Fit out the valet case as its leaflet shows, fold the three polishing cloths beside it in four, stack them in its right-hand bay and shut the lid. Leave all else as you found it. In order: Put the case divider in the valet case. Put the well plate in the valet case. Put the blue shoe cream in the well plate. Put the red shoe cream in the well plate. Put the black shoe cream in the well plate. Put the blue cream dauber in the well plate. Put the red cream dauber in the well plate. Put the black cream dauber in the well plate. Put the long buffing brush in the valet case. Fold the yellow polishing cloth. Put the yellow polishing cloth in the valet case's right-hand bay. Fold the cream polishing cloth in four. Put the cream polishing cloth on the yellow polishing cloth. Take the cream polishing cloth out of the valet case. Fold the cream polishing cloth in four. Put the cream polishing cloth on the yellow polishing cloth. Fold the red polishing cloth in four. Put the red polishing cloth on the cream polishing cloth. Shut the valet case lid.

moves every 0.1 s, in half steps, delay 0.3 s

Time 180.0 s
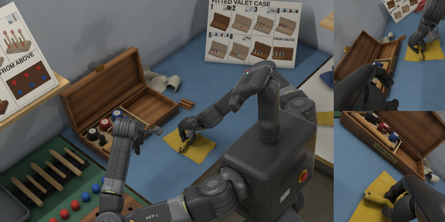C544 R498873591499600501426498567003t515531624i525550625m507549626r490540566l478539560e577820626 L455829545500600500495500400033t515477625i524430625m506429625r490460566l478461560e440819455

Rt504530488i497488494m498487492r500500497l501501497
Rt504530488i497487494r500500497
Rm497486492r500500497l500500498
Ri494489495r500500497l500500498
Rr500500497l500500498
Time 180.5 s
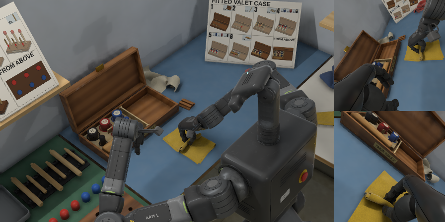C544 R498873591499600501426499567000t515533624i523549625m507549625r490540563l479540557e577821626 L455829545500600500495500400033t515477625i524430625m506429625r490460566l478461560e440819455

Rt504531487m497485492l500501498
Ri495487494r500501497l500501498
R503498500l500501498
R503490500l500501498
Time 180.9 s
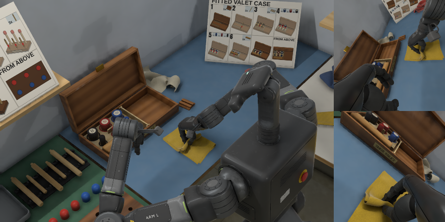C544 R498873591499600501426498567000t515534624i524548625m507549625r490540560l479540555e577820626 L455829545500600500495500400033t515477625i524430625m506429625r490460566l478461560e440819455

R503478500t503532487r500501499
R503464500
R503456500r500501499
R501454498r500501499
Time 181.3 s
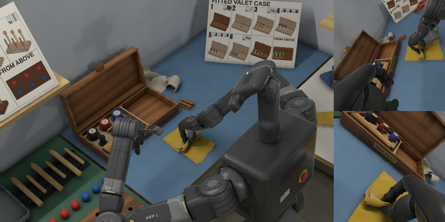C544 R498872591499600501426499567000t515533625i526547624m507548626r490541557l478541552e577820627 L455829545500600500495500400033t515477625i524430625m506429625r490460566l478461560e440819455

R500450500498500499500
R501452498r500501499e493470505
R502452501
R502452501
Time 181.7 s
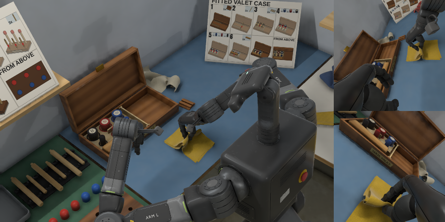C544 R499864591499600501426498567000t515534625i526547625m508549626r490542556l478542551e577817627 L455829545500600500495500400033t515477625i524430625m506429625r490460566l478461560e440819455

R500452503t503532486
R498452506
R496454512498500499500
R495456516
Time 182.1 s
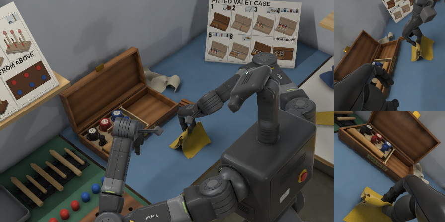C544 R498855591499600500426499567000t515534625i526547625m508549626r490543556l478542551e576811628 L455829545500600500495500400033t515477625i524430625m506429625r490460566l478461560e439819456

R491464521
R487470526
R484480530e504484501
R480486535
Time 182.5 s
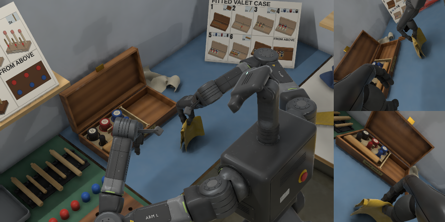C544 R497845593500600500426500567000t515534625i526547625m508549626r490543556l478542551e576806629 L455829545500600500495500400033t515477625i524430625m506429625r490460566l478461560e439819456

R478492538
R476496537502502501500
R476496537
R476496537
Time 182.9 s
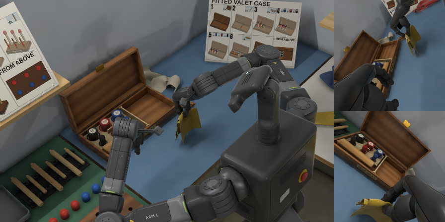C544 R494841600500600500426501567000t515534625i526547625m508549626r490543556l478542551e577803629 L455829545500600500495500400033t515477625i524430625m506429625r490460566l478461560e440819455

R477496535
R480496532
R485496526
R490496520500502500500
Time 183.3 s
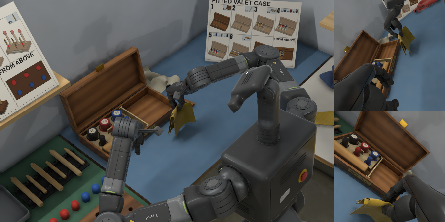C544 R488840608500600500426500568000t515534625i526547625m508549626r490543556l478542551e576803629 L455829545500600500495500400033t515477625i524430625m506429625r490460566l478461560e440819455

R495498509
hold
R503498500
hold
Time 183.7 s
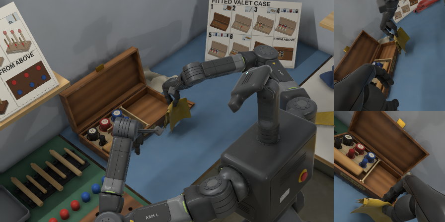C544 R484840614500600500427500568000t515534625i526547625m508549626r490543556l478542551e575804628 L455829545500600500495500400033t515477625i524430625m506429625r490460566l478461560e440819455

hold
hold
hold
R496498505
R490500510
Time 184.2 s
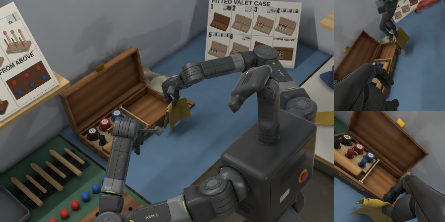C544 R484840614500600500427500568000t515534625i526547625m508549626r490543556l478542551e575804628 L455829545500600500495500400033t515477625i524430625m506429625r490460566l478461560e440819455

R482502516
R477504523e487496497
R472504526
R472504529
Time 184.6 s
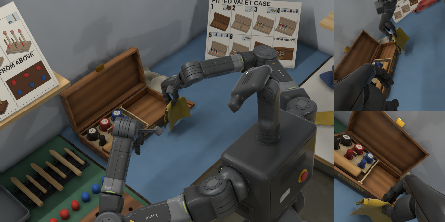C544 R483840615500600500427500568000t515534625i526547625m508549626r490543556l478542551e574804628 L455829545500600500495500400033t515477625i524430625m506429625r490460566l478461560e440819455

R471506528
R471510528
R472514529
R473518527
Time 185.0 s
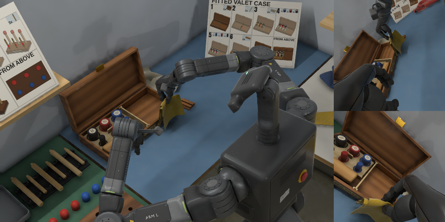C544 R477842621501600500427501568000t515534625i526547625m508549626r490543556l478542551e571804627 L455829545500600500495500400033t515477625i524430625m506429625r490460566l478461560e439819455

R473520527
R475522526
R475524526
R473524525
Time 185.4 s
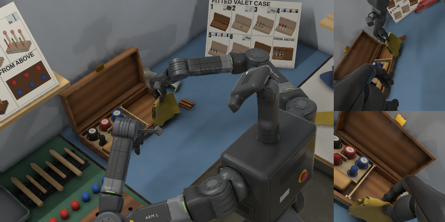C544 R471845627501600500427501568000t515534625i526547625m508549626r490543556l478542551e566805626 L455829545500600500495500400033t515477625i524430625m506429625r490460566l478461560e439819455

R476524524
R476522524e476506489
R476524524e479504488
R476526524
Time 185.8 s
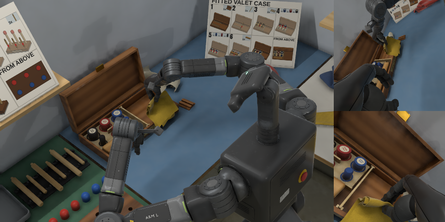C544 R465850632501600500427501568000t515534625i526547625m508549626r490543556l478542551e562808624 L455829545500600500495500400033t515477625i524430625m506429625r490460566l478461560e439819455

R477528523
R477526523
R477526523
R478528521
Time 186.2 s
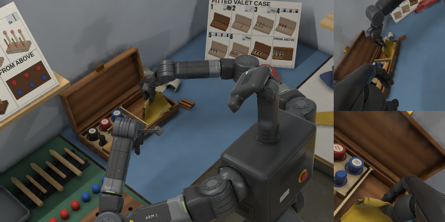C544 R459856637501600500427501568000t515534625i526547625m508549626r490543556l478542551e557809621 L455829545500600500495500400033t515477625i524430625m506429625r490460566l478461560e439819455

R484528518
R488528516
R490522513
R494514508
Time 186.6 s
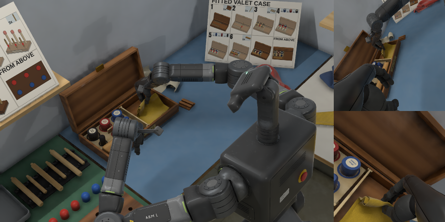C544 R454862642501600500427501568000t515534625i526547625m508549626r490543556l478542551e551812617 L455829545500600500495500400033t515477625i524430625m506429625r490460566l478461560e439819455

R498506503
hold
hold
hold
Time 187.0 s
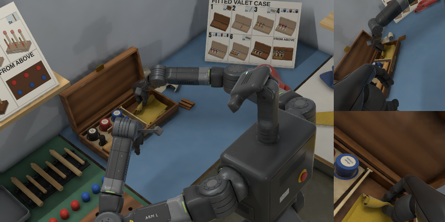C544 R451867645501600500427501568000t515534625i526547625m508549626r490543556l478542551e547814614 L455829545500600500495500400033t515477625i524430625m506429625r490460566l478461560e439819455

Rt503529488i494490495m497488492r500500501
Rt502516494i497500499m498499496r500498503l501499503
Rt500500499i499512501m500512499r500498506l501497505
Rt500494500i499518502m499515500r500498509l500498504
Rt500491500i500516500m499515500
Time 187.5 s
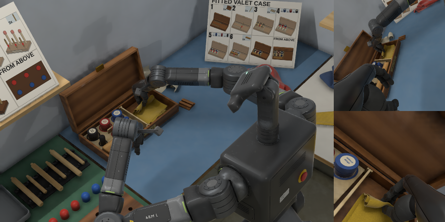C544 R451868645500600500427500568000t515534625i526547625m507549626r490543556l478542551e547815614 L455829545500600500495500400033t515477625i524430625m506429625r490460566l478461560e440819455

Ri499508499m499508500l500500502
Rt500498500i499502499m500502500
Ri499499500
Rl501500502
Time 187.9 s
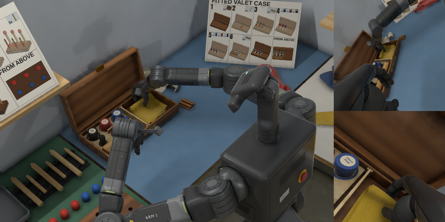C544 R451868645500600500427500568021t515529624i525565626m506566625r490540565l478539556e547815614 L455829545500600500495500400033t515477625i524430625m506429625r490460566l478461560e440819455

hold
hold
Rl500500501
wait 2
R500494503
R496492505
R495486506
R492482507
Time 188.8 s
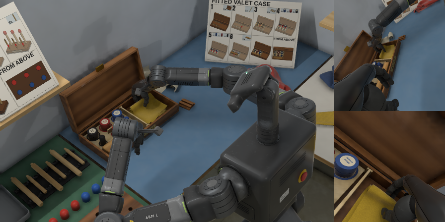C544 R451868645500600500427500568022t515528624i524565625m506566625r490540566l479539559e547815614 L455829545500600500495500400033t515477625i524430625m506429625r490460566l478461560e439819455

R493478509
R493476509
R495474506
R499472504
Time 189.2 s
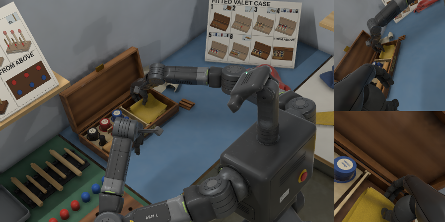C544 R449866646500600500427500568021t515528624i524565625m506564625r490540566l479539560e545813613 L455829545500600500495500400033t515477625i524430625m506429625r490460566l478461560e439819455

R503470502
R507470501
R508470499
R510472497
